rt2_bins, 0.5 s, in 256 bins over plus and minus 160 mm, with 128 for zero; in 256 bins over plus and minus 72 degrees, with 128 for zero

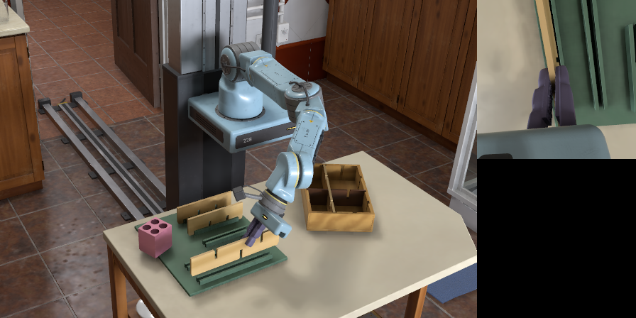R 711 -384 83, 1 -62 -79, -100 -1 0, 5. Base. Camera 1752 -1091 1029, -73 47 -50, 53 85 3

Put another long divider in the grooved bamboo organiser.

0 126 155 169 128 128 168 254 128 128 128
